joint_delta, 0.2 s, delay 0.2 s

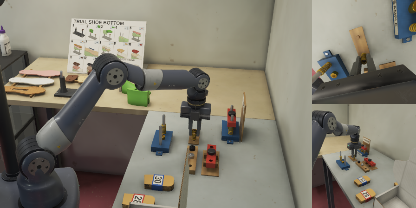R joints -16 51 49 1 80 -56, 628 165 41, -1 1 -100, 95 -31 -1, 18. Torso joints 387. Base. Camera 287 -1069 821, 14 88 -46, 99 -15 0

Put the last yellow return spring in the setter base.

R500422538500540501482 B500500500
